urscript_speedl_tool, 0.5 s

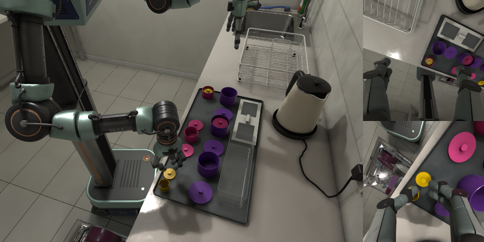R -43 658 411, 0 100 0, 93 0 38, 20, tips 0 -19 145, 12 18 147, -12 18 146. L 215 435 891, 0 100 0, 0 0 -100, 126, tips 0 75 145, 12 -74 147, -12 -74 147. Base. Camera 726, 0 73 69, 100 0 0

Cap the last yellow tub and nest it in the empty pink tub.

speedl(in_tool([-0.004, 0.000, 0.060, 0.00, 0.00, 0.00]), a=5) # right
rq_move(215) # right
set_thumb([0.000, 0.000, 0.000]) # right
set_index([0.000, 0.000, 0.000]) # right
set_middle([0.000, 0.000, 0.000]) # right
speedl(in_tool([0.000, 0.000, 0.000, 0.00, 0.00, 0.00]), a=5) # left
rq_move(0) # left
set_thumb([0.000, 0.000, 0.000]) # left
set_index([0.000, 0.000, 0.000]) # left
set_middle([0.000, 0.000, 0.000]) # left
set_base([0.000, 0.000, 0.000])
